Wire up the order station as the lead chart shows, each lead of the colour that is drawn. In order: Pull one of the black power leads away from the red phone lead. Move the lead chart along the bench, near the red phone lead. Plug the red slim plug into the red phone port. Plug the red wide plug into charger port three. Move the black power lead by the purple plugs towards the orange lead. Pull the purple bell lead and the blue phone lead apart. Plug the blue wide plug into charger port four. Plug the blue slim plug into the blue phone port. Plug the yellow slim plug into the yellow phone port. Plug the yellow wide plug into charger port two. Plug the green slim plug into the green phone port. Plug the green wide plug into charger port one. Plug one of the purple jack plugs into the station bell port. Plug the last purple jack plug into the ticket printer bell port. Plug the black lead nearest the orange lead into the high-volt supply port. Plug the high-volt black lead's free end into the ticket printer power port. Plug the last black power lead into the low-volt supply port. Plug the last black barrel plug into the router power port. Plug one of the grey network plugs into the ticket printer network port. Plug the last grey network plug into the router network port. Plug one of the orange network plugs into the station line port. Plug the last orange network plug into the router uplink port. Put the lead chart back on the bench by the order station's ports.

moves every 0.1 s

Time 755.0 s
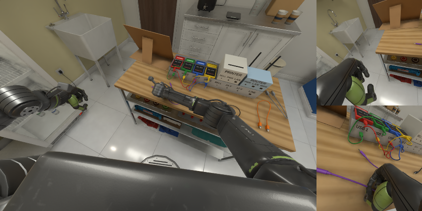C556 R512650369489598514579500562000t518538606i519551607m507544571r490540563l479540557e557589300 L415599320524597509532500405009t518470606i518436608m507457574r490460566l478461560e368556229 E507557

Rm500500497l500500498
Rm500500497r500500497l500500498
Rm500500497l500500498
R501502498m500500497r500501497l500501498
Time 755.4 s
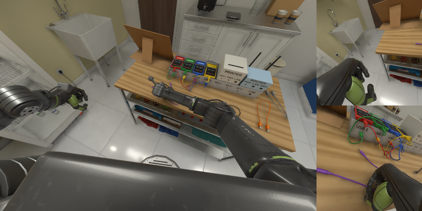C556 R512650369489598514579500562000t518538606i519551607m507544567r490540559l479540554e557589300 L415599320524597509532500405009t518470606i518436608m507457574r490460566l478461560e368556229 E507557

R501500498m500500497l500501498e500497502
R501496498m500500497r500501498l500501498
R501493498m500501498r500501498l500501498
R501490499
